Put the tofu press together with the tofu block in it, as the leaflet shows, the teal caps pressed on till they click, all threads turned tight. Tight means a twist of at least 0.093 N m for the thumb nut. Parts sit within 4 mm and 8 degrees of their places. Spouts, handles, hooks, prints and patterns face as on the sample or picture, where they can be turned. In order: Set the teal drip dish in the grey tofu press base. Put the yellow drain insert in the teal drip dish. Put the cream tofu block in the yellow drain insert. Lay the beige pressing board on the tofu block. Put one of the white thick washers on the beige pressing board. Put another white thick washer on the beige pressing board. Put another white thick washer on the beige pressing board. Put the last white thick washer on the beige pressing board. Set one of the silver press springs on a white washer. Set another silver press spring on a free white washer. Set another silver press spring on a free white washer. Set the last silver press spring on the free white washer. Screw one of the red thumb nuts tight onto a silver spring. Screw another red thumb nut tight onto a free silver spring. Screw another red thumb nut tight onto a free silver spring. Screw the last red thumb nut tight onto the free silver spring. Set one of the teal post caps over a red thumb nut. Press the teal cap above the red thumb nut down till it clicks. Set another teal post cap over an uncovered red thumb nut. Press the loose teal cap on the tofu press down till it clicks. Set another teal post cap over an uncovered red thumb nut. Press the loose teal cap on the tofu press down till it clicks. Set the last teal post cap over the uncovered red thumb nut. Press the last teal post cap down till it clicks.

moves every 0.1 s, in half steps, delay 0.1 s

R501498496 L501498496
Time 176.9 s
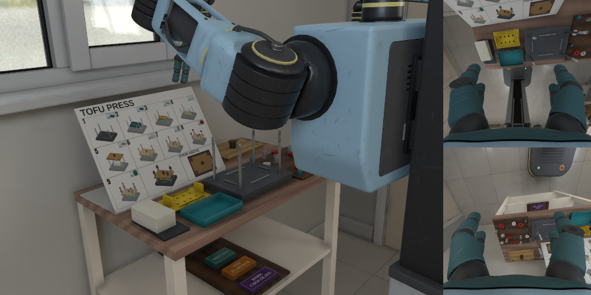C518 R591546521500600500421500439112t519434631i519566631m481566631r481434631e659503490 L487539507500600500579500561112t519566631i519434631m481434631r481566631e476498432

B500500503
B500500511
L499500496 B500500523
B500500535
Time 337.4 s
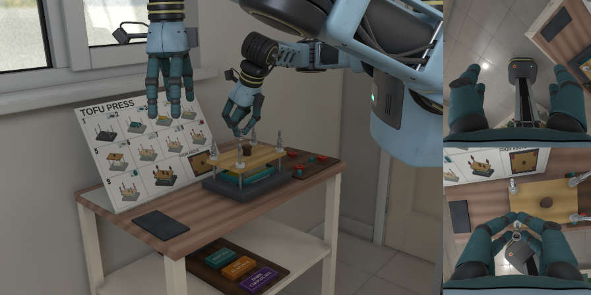C518 R508575510475592531578500562000t519493630i519507630m481513632r481486631e566535554 L478539423500600500511500599112t519566631i519434631m481434631r481566631e519496359

R497512508
R499512504
R502512500
R502514498
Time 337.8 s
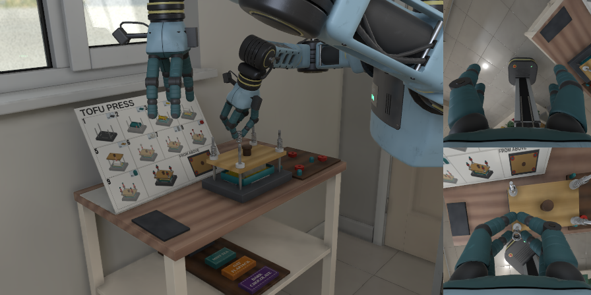C518 R507577512475592531578500562000t519493630i519507630m481513632r481486631e568536555 L478539423500600500511500599112t519566631i519434631m481434631r481566631e519496359

R502522498
R502530498
R502542498
R502552498
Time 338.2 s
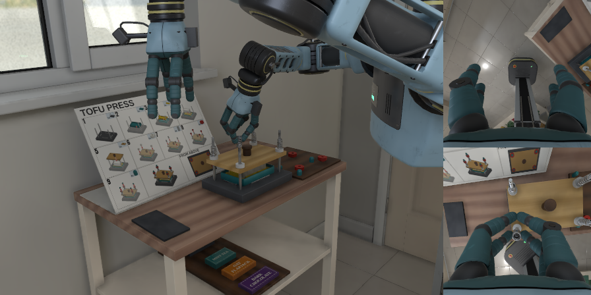C518 R507581512475592531578500562000t519493630i519507630m481513632r481486631e568537555 L478539423500600500511500599112t519566631i519434631m481434631r481566631e519496359

R502554498
R502548498
R502536498
R502524498
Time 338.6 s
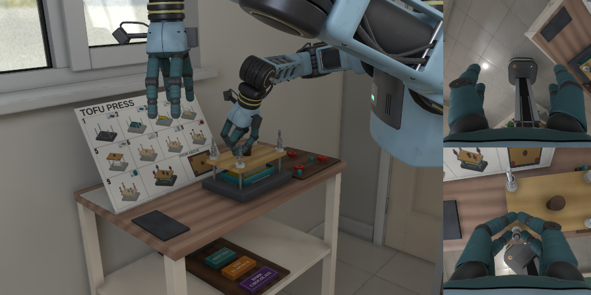C518 R507589512475592531578500562000t519493630i519507630m481513632r481486631e569539554 L478539423500600500511500599112t519566631i519434631m481434631r481566631e519496359

hold
R500506498
Rt500498500i500501500m500497498r500503499
Rt500491501i500509501m500503499r500498500
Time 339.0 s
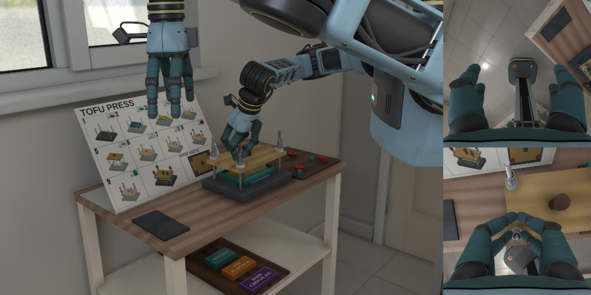C518 R507592512475592531578500562000t519493630i519507630m481513632r481486631e569540554 L478539423500600500511500599112t519566631i519434631m481434631r481566631e519496359

Rt500487501i500513501m500507500r500494500
Ri500512501m500508500r500494500
Rt500494500i500508500m500506500
Rm500503500
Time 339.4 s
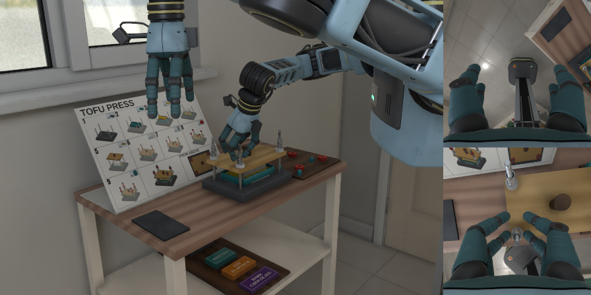C518 R507592512475592531578500562021t519481631i519518631m481519631r481480631e569540554 L478539423500600500511500599112t519566631i519434631m481434631r481566631e519496359

hold
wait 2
R502488498
R502476498
R502452498
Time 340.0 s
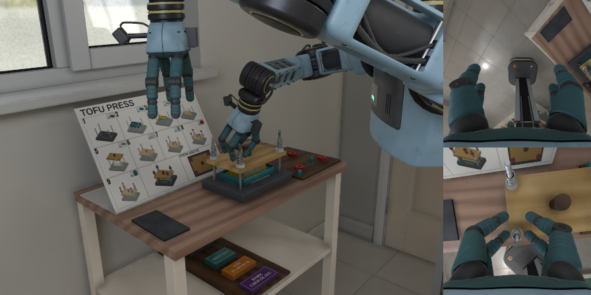C518 R507591512475592531578500562025t519480631i519521631m481521631r481479631e569540554 L478539423500600500511500599112t519566631i519434631m481434631r481566631e519496359

R504430501t500501500i500499500m500498500r500502500
R514412516498494498500t500504499i500494498m500493498r500507498
R527408534495486495500t500501500i500499500m500499500r500501500
R545424563493478493500
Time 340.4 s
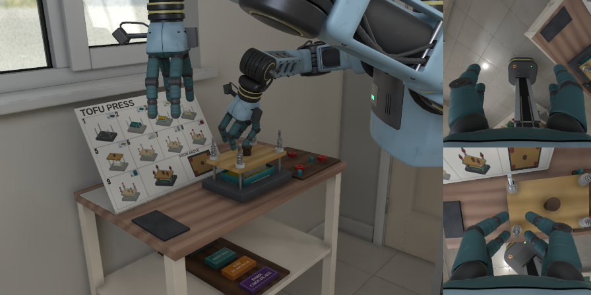C518 R508582512475592530578500563023t519481631i519520631m481519631r481481631e569537555 L478539423500600500511500599112t519566631i519434631m481434631r481566631e519496359

R562446586491474491500i500501501m500502501
R572466602492470489500m500501500r500499500
R577480608490470488500
R577498608490470488500e656440482
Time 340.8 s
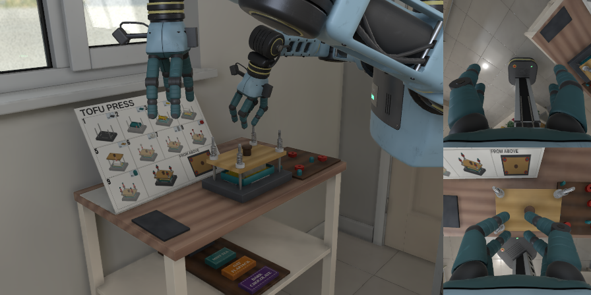C518 R516572524476594522568500573022t519481631i519519631m481519631r481481631e588527560 L478539423500600500511500599112t519566631i519434631m481434631r481566631e519496359

R575514606492470489500e640454472
R572534603492468489500e614464466
R570550599494468487500
R569564595494468487500
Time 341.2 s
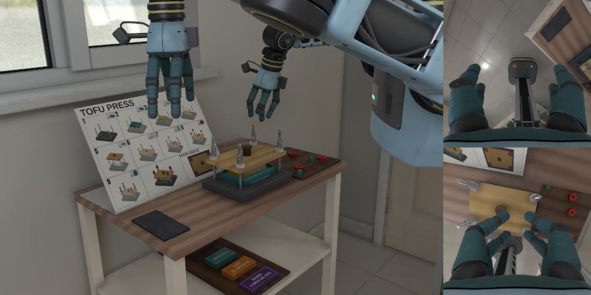C518 R528574541479597513555500584022t519481631i519519631m481519631r481481631e613518556 L478539423500600500511500599112t519566631i519434631m481434631r481566631e519496359

R567572593496470487500
R566576590496470487500
R564578590496468485500
R564578588496468485500
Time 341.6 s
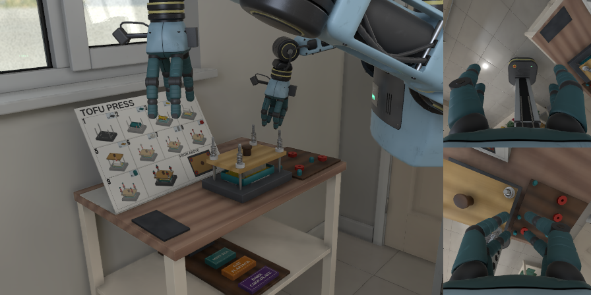C518 R539585557484599506539501592022t519481631i519519631m481519631r481481631e622514552 L478539423500600500511500599112t519566631i519434631m481434631r481566631e519496359

R562578588498468486500e495508503
R562578588498468486500
R562576586500470486500
R557568577500472488500
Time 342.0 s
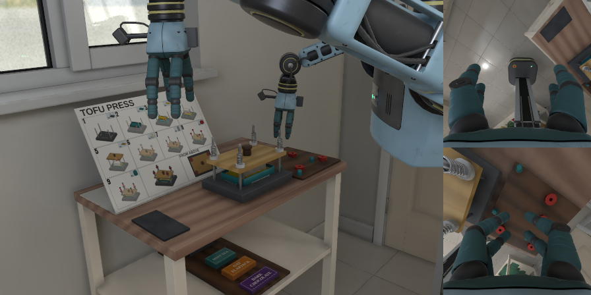C518 R549598571492600501523501597022t519481631i519519631m481519631r481481631e622515552 L478539423500600500511500599112t519566631i519434631m481434631r481566631e519497359

R549560566500476488500
R537544550501482492500
R526530532501488494500
R515514518
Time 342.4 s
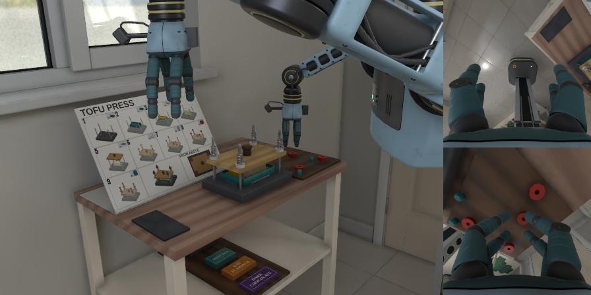C518 R557609583498600499509501600022t519481631i519519631m481519631r481481631e618517554 L478539423500600500511500599112t519566631i519434631m481434631r481566631e519497359

R507506507502496498500
hold
hold
R502498498500500500500
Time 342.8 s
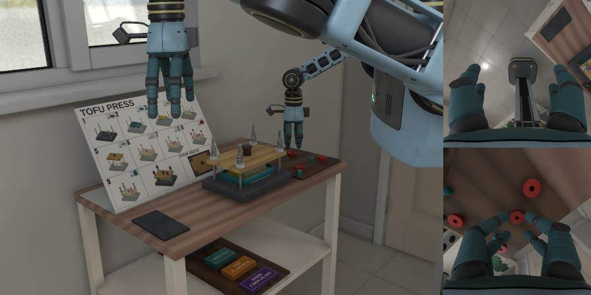C518 R559611586500600500505500600022t519481631i519519631m481519631r481481631e617517554 L478539423500600500511500599112t519566631i519434631m481434631r481566631e519497359

hold
hold
hold
R501506496
R503516496
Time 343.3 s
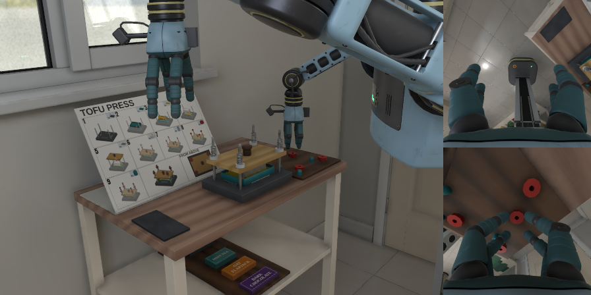C518 R559611586500600500505500600022t519481631i519519631m481519631r481481631e617517554 L478539423500600500511500599112t519566631i519434631m481434631r481566631e519497359

R503532496
R502542498
R502542498
R500532498
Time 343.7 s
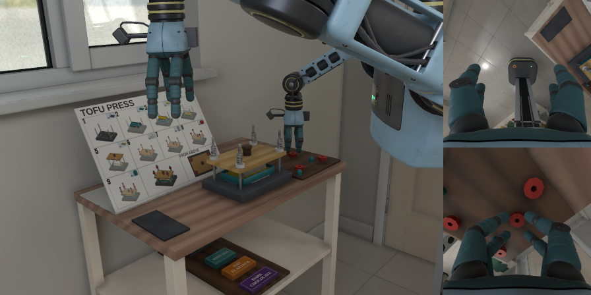C518 R559615585500600500505500600022t519481631i519519631m481519631r481481631e616518555 L478539423500600500511500599112t519566631i519434631m481434631r481566631e519497359

R502518498
hold
hold
Rt500505500i500495500m500495500r500505500
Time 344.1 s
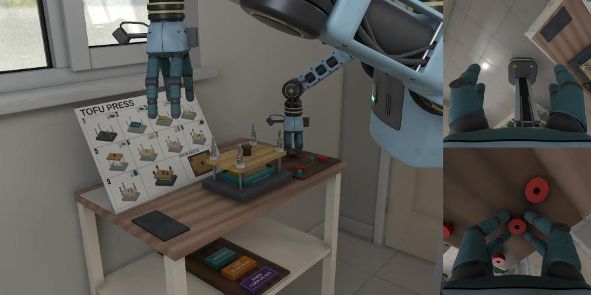C518 R559620586500600500505500600022t519481631i519519631m481519631r481481631e614519556 L478539423500600500511500599112t519566631i519434631m481434631r481566631e519497359

hold
R500500498t500505500i500495500
Rt500505500i500495500m500495500r500505500
Rt500505500i500495500m500495500r500505500
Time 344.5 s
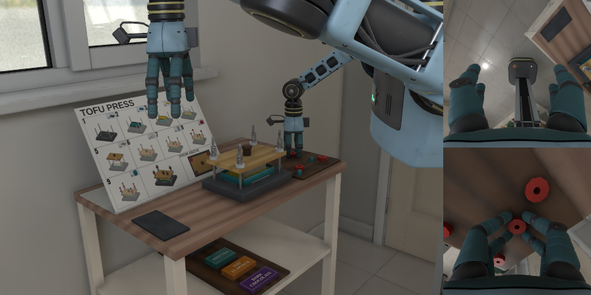C518 R559620586500600500505500600013t519485631i519515631m481515631r481485631e614519556 L478539423500600500511500599112t519566631i519434631m481434631r481566631e519497359

Rt500505500i500495500r500505500
Rt500505500i500497500m500495500r500505500
Rt500502499i500497499m500498499r500502499
R502498498t500503498i500494497m500495498r500505498
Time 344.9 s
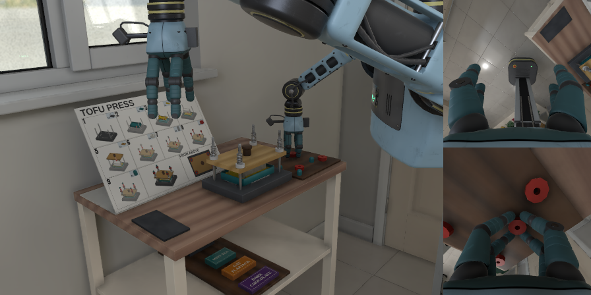C518 R559620586500600500505500600006t519490632i519512632m481511631r481489631e613519556 L478539423500600500511500599112t519566631i519434631m481434631r481566631e519497359

R502490498i500493497
R501476496r500504498
R497450490i500495498
R491428478500498500500e532488487
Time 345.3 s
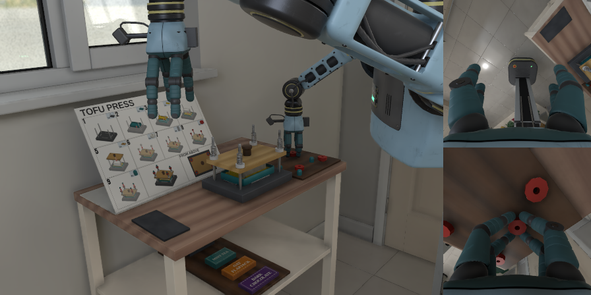C518 R559619586500600500505500600005t519490631i519511631m481511631r481490631e614519556 L478539423500600500511500599112t519566631i519434631m481434631r481566631e519497359

R480412459
R467406437500496500500
R457406419
R451408408500496500500
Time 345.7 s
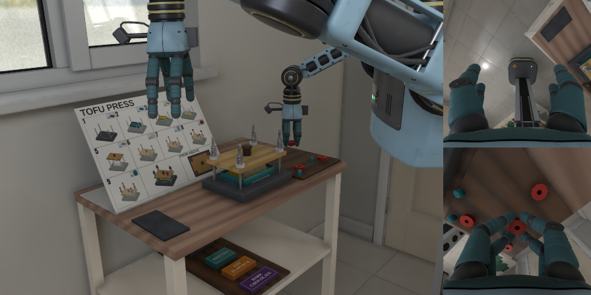C518 R556606580500600500504500600005t519490631i519511631m481511631r481489631e619516554 L478539423500600500511500599112t519566631i519434631m481434631r481566631e519497359

R450410402
R448412399498496500500
R448414399498496500500
R446414399498496500500
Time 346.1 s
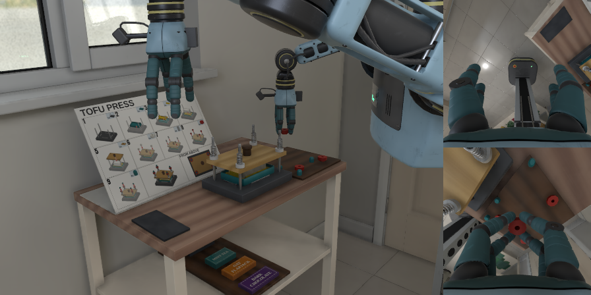C518 R548592566500600501503499600005t519490631i519511631m481511631r481489631e620515553 L478539423500600500511500599112t519566631i519434631m481434631r481566631e519497359

R446418397500496500500
R445422393500496500500
R442432388498496500500
R438444384498496500500
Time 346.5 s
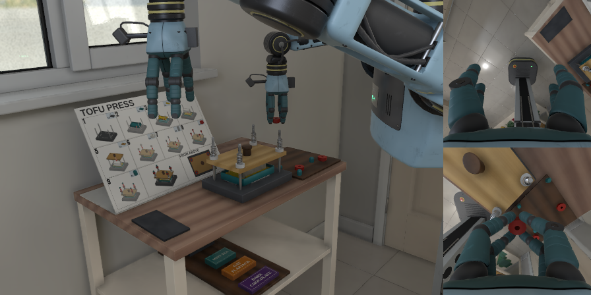C518 R539579550500600501500499600005t519490631i519511631m481511631r481489631e615516555 L478539423500600500511500599112t519566631i519434631m481434631r481566631e519497359

R437460380498496500500
R435474375
R435490375498496500500
R437504378e361552496
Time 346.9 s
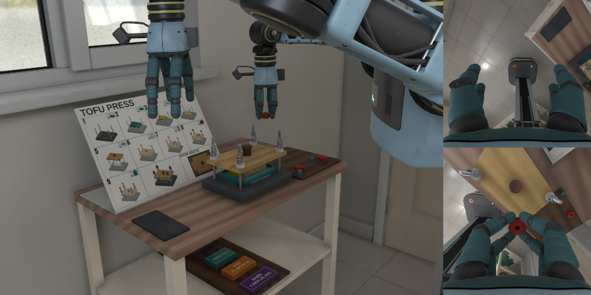C518 R528571531500600501498499600005t519490631i519511631m481511631r481489631e599523559 L478539423500600500511500599112t519566631i519434631m481434631r481566631e519497359

R443514391500496502500e377542486
R453522408500496502500
R469524435
R483524461
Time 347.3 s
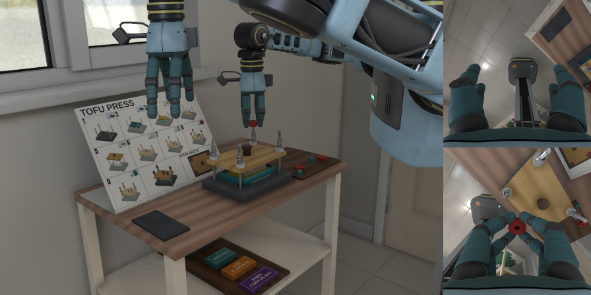C518 R518573513500600501496499600005t519490631i519511631m481511631r481489631e578530558 L478539423500600500511500599112t519566631i519434631m481434631r481566631e519496359

R493518481
R499512492
R501508496
hold
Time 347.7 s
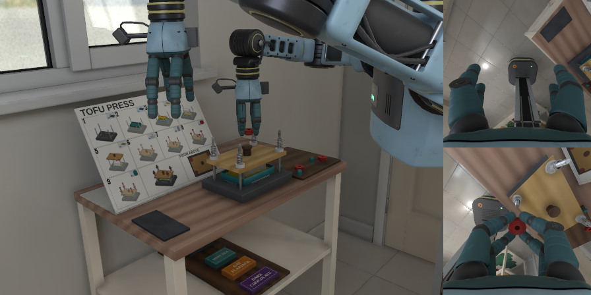C518 R516576508500600500496500600005t519490631i519511631m481511631r481489631e574533557 L478539423500600500511500599112t519566631i519434631m481434631r481566631e519496359

hold
hold
hold
R494500499
R486504500
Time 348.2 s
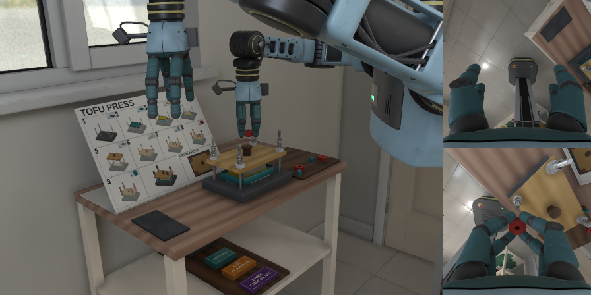C518 R516577508500600500496500600005t519490631i519511631m481511631r481489631e574533557 L478539423500600500511500599112t519566631i519434631m481434631r481566631e519496359

R476508499
R470512498
R472514498
R480516497
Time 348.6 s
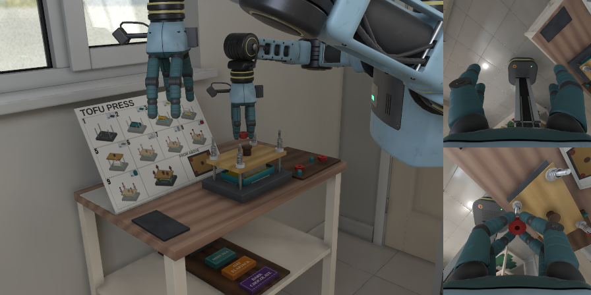C518 R512578509500600500496500600005t519490631i519511631m481511631r481489631e571534556 L478539423500600500511500599112t519566631i519434631m481434631r481566631e519496359

R490516497
R498514498
R500512498
R502510498
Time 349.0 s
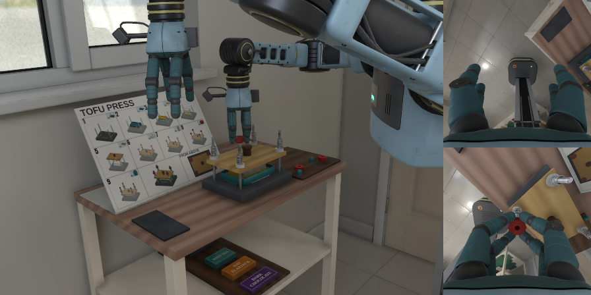C518 R510581508500600500496500600005t519490631i519511631m481511631r481489631e569535555 L478539423500600500511500599112t519566631i519434631m481434631r481566631e519496359

R502516498
R502520498
R502526498
R502526498
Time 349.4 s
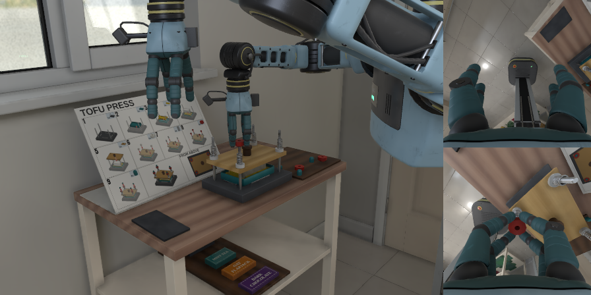C518 R510584508500600500496500600005t519490631i519511631m481511631r481489631e570536555 L478539423500600500511500599112t519566631i519434631m481434631r481566631e519496359

R502522498
R502516498
R502510498
hold
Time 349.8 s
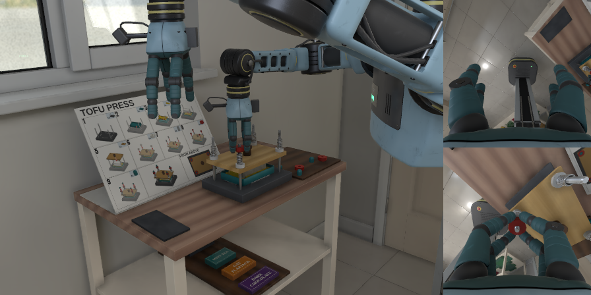C518 R510588508500600500496500600005t519490631i519511631m481511631r481489631e570537555 L478539423500600500511500599112t519566631i519434631m481434631r481566631e519496359

hold
R500500498500542500500
R500500498500584500500
R500500498500616500500
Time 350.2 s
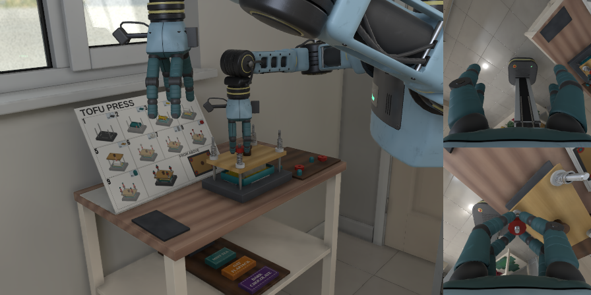C518 R510588508500600500506500600004t519490631i519511631m481510631r481490631e570537555 L478539423500600500511500599112t519566631i519434631m481434631r481566631e519496359

R500500498500628500500
R502500498500632500500
R502500498500634500500
R502500498500634500500
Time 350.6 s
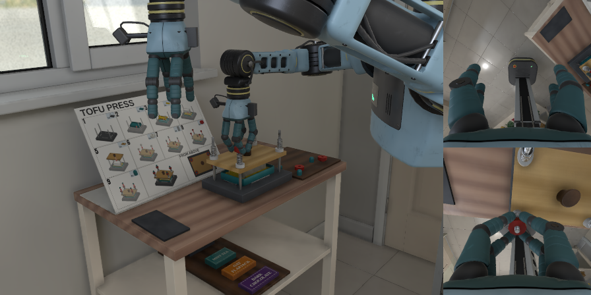C518 R510588508500600500569500572004t519490631i519511631m481510631r481490631e570538555 L478539423500600500511500599112t519566631i519434631m481434631r481566631e519496359

R500500498500634500500e496496499
R502500498500636500500
R500500498500636500500
R502500498500636500500m500495498
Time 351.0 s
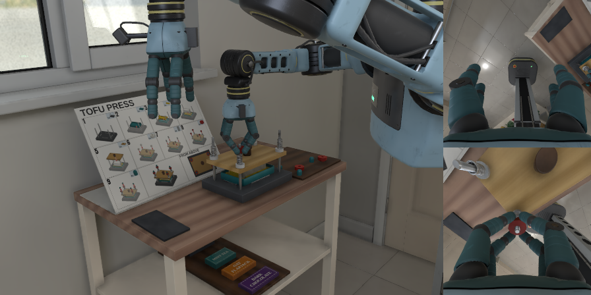C518 R510588508500600500600500506004t519490631i519511631m481510631r481490631e570538555 L478539423500600500511500599112t519566631i519434631m481434631r481566631e519497359

R500500498500634500500
R502500498500634500500
R500500498500634500500
R500500498500634500500
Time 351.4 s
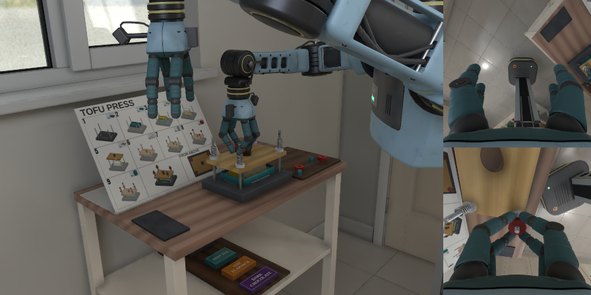C518 R510588508499600500577500436004t519490631i519511631m481510631r481490631e570538555 L478539423500600500511500599112t519566631i519434631m481434631r481566631e519497359

R500500498500634500500
R502500498500634500500
R502500498500636500500
R500500498500636500500
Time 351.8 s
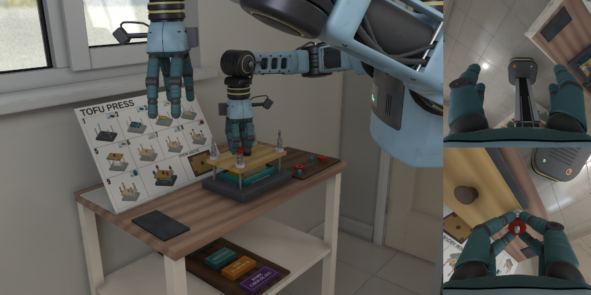C518 R510588508500600500513500401004t519490631i519511631m481510631r481490631e570539555 L478539423500600500511500599112t519566631i519434631m481434631r481566631e519497359

R500500498500628500500t500502500i500497499m500497499r500503499
R500500498500592500500t500501500i500499500m500499500r500501500
R502500498500552500500t500499500i500501500m500501500r500499500
Rt500497500i500503500m500503500r500497500
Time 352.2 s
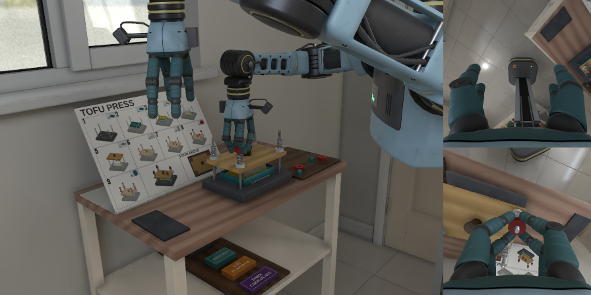C518 R510588508500600500451500413005t519489631i519511631m481510631r481489631e570540555 L478539423500600500511500599112t519566631i519434631m481434631r481566631e519497359

Rt500495500i500505500m500505500r500495500
Rt500492500i500508500m500508500r500492500
Ri500506500m500506500r500494500
Rt500497500i500503500r500497500
